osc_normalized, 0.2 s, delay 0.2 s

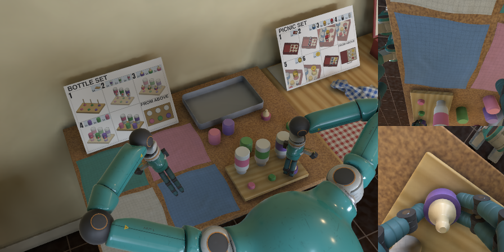R 356 -255 36, 0 -1 -100, -58 81 0, 32, tips 0 -25 145, 12 25 146, -12 23 146. L 434 219 192, 0 -31 -95, 100 -1 0, 126, tips 0 75 145, 12 -74 147, -12 -74 147. Base. Camera -442 486 1405, 63 -26 -73, -43 -90 -6

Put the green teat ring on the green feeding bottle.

[0.000, 0.000, 0.000, 0.000, 0.000, 0.000, 0.41, 0.000, -0.014, 0.001, 0.000, 0.028, 0.001, 0.000, 0.028, 0.001, 0.000, 0.000, 0.000, 0.000, 0.000, 0.000, -1.00, 0.000, 0.000, 0.000, 0.000, 0.000, 0.000, 0.000, 0.000, 0.000, 0.000, 0.000, 0.000]
